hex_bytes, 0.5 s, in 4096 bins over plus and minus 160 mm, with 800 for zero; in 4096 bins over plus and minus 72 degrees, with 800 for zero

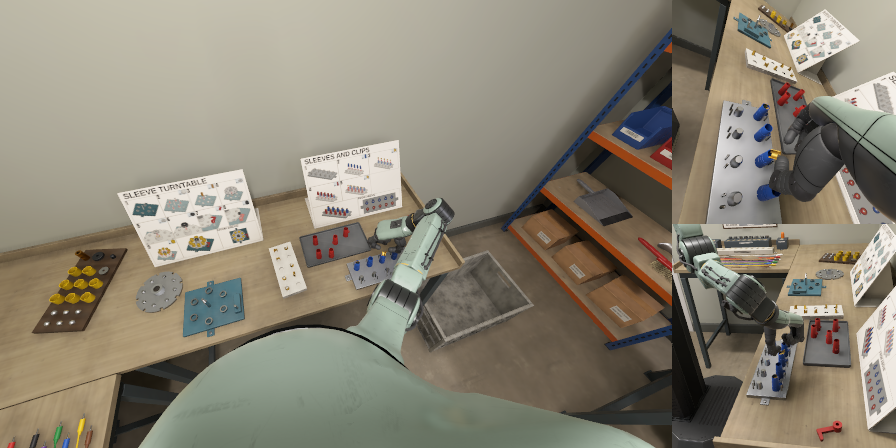R 180 806 508, -1 100 1, -97 -1 25, 13, tips 22 34 129, 23 79 131, 8 53 90, -13 48 80. Base. Head -17 52. Camera 884, 0 79 62, 100 0 0

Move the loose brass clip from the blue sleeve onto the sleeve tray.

80E7F28DD800800800E52800800800800800800800800800800800800800800800800800
